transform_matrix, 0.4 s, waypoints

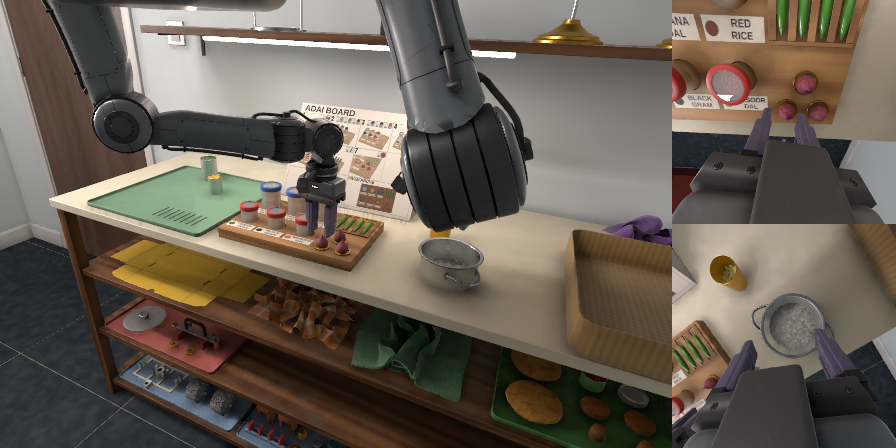R 344 -328 954, 37 -16 -91, -39 -92 0, 84. L 307 -66 874, 0 0 -100, -13 -99 0, 36. Base. Camera -441 -446 1289, 82 38 -43, 43 -90 3
right matrix: 0.842 -0.391 0.373 0.344 -0.357 -0.921 -0.158 -0.328 0.405 0.000 -0.914 0.954; gripper: 0.084
left matrix: 0.991 -0.132 0.002 0.307 -0.132 -0.991 0.000 -0.066 0.002 0.000 -1.000 0.874; gripper: 0.036
base: 0.000 0.000 0.000

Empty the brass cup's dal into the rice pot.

right matrix: 0.714 -0.401 0.573 0.446 -0.316 -0.916 -0.248 -0.290 0.624 -0.004 -0.781 0.932
left matrix: 0.991 -0.131 0.000 0.342 -0.131 -0.991 0.002 0.046 0.000 -0.002 -1.000 0.921
